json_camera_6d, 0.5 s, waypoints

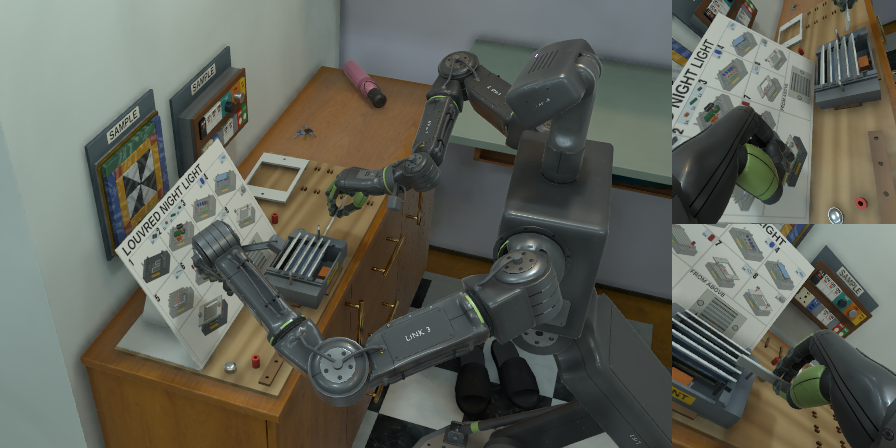R 4 -28 1795, -39 63 67, -86 -51 -3, 0, tips 15 40 124, 23 54 125, 6 54 125, -11 43 56, -22 42 50. L -202 125 1544, -1 79 61, 18 60 -78, 0, tips 21 -44 80, 18 -46 124, 6 -44 74, -10 -40 66, -23 -39 60. Base. Camera 1181, 2 -80 -61
{"right": {"position": [0.004, -0.028, 1.795], "rotation": [-0.326, 0.591, -0.738, -0.861, -0.508, -0.027], "gripper": 0.000, "thumb": [0.015, 0.040, 0.124], "index": [0.023, 0.054, 0.125], "middle": [0.006, 0.054, 0.125], "ring": [-0.011, 0.043, 0.056], "little": [-0.022, 0.042, 0.050]}, "left": {"position": [-0.202, 0.125, 1.544], "rotation": [0.984, -0.098, 0.150, 0.179, 0.599, -0.780], "gripper": 0.000, "thumb": [0.021, -0.044, 0.080], "index": [0.018, -0.046, 0.124], "middle": [0.006, -0.044, 0.074], "ring": [-0.010, -0.040, 0.066], "little": [-0.023, -0.039, 0.060]}, "base": [0.000, 0.000, 0.000]}

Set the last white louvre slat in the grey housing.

{"right": {"position": [-0.007, 0.052, 1.726], "rotation": [-0.342, 0.594, -0.728, -0.790, -0.602, -0.119], "gripper": 0.000, "thumb": [0.017, 0.060, 0.115], "index": [0.021, 0.043, 0.121], "middle": [0.005, 0.045, 0.120], "ring": [-0.010, 0.042, 0.056], "little": [-0.022, 0.042, 0.050]}, "left": {"position": [-0.202, 0.126, 1.544], "rotation": [0.984, -0.099, 0.150, 0.179, 0.600, -0.779], "gripper": 0.000, "thumb": [0.022, -0.045, 0.080], "index": [0.017, -0.048, 0.124], "middle": [0.006, -0.043, 0.075], "ring": [-0.010, -0.040, 0.066], "little": [-0.023, -0.039, 0.060]}, "base": [0.000, 0.000, 0.000]}
